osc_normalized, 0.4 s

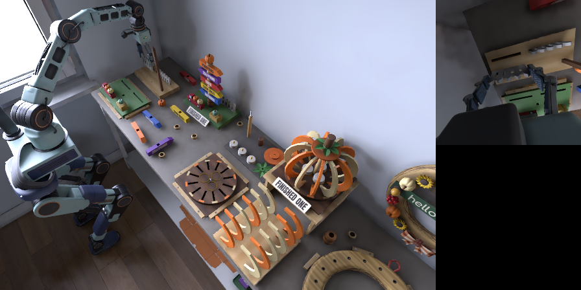R 646 216 114, 1 1 -100, 0 -100 -1, 99. Base. Camera 90 -1091 1053, 39 49 -78, 77 -64 -1

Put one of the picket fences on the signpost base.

[-0.588, -0.043, 0.003, 0.000, 0.000, 0.000, -0.27, 0.000, 0.000, 0.000]
